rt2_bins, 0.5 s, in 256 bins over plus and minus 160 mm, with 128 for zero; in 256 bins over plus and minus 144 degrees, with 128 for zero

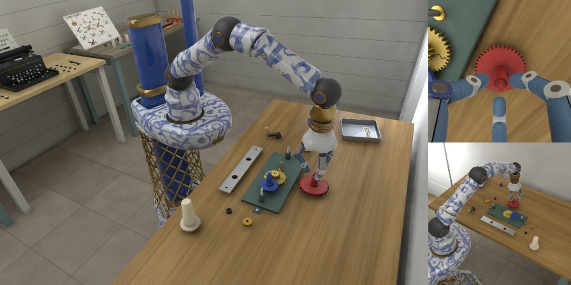R 641 84 911, 1 -1 -100, 93 37 0, 30, tips 0 -23 146, 19 11 146, -20 11 147. Base. Camera 1027 -524 1504, -68 46 -57, 60 79 -8

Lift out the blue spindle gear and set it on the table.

0 84 69 149 128 128 128 200 128 128 128 128 128 128 128 128 128 128 128 128
